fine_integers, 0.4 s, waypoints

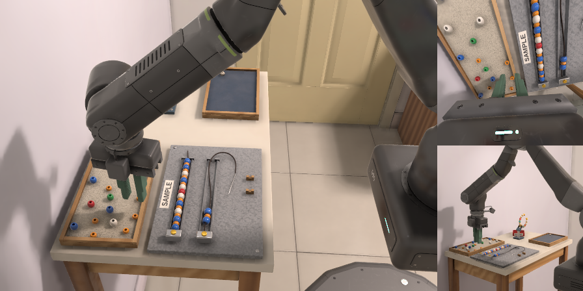R 639 47 51, 0 0 -100, -99 16 0, 20. Base. Camera 443 575 637, 6 -75 -66, -100 -7 0
63930,4690,5076,20274,-23938,-35,1955,0,0,0

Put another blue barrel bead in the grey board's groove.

69039,5894,3676,20415,-23892,38,1955,-2,3,1
